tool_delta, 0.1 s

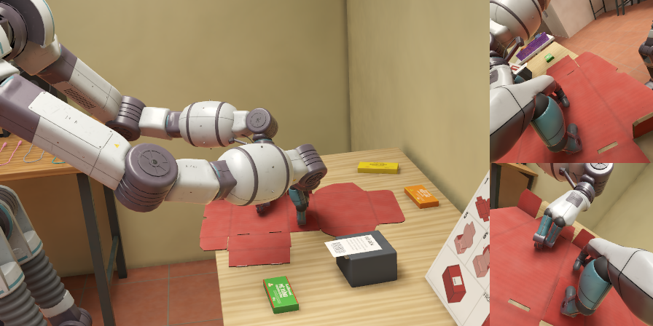R 88 812 1733, 1 99 14, 3 -14 99, 26, tips 24 26 132, 25 90 135, 9 54 93. L -22 821 1820, 0 100 -2, 1 2 100, 26, tips 24 -25 133, 25 -90 135, 8 -54 93. Base. Camera 823, -3 35 94, 100 8 0

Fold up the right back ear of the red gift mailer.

R499492479503500500501t500500502i500500500m500500500 L501500513498500500504t500499500i498489505m499500500 B500500501
